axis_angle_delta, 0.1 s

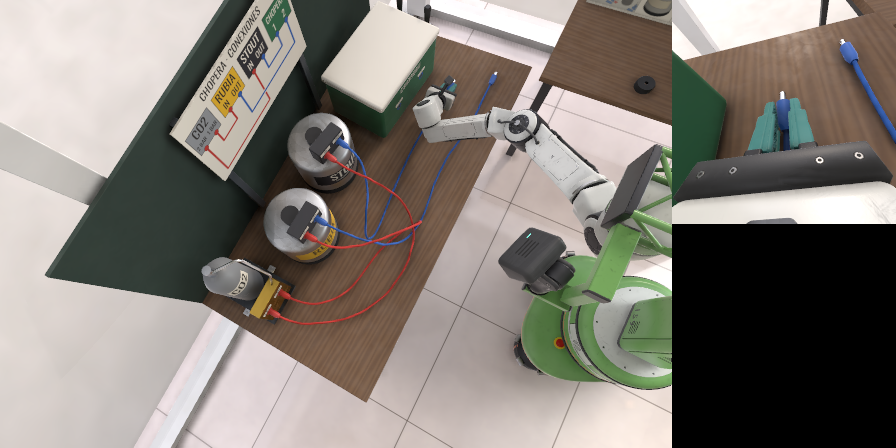R 901 -430 39, -2 -85 -53, -100 2 0, 17. Base. Camera 627 428 1436, 27 -15 -95, -86 -49 -16

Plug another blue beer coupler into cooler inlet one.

position: 0.2 1.2 3.8; rotation: 0.00 0.00 1.00 3.0; gripper: 0.0
base: 0.0 0.0 0.0
